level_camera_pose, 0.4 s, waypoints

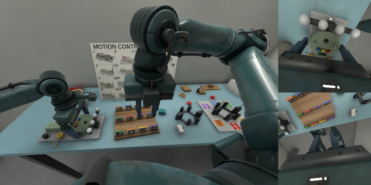R 22 232 182, 0 100 0, 100 0 5, 33. L -249 366 229, 0 100 0, 6 0 -100, 105. Base. Head -19 40. Camera 409, 0 64 76, 100 0 0
R506558295500600500600500505033 L438592307500600500506500400105 B500500500 E500500

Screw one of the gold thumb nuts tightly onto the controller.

L437582307500600500509500400105
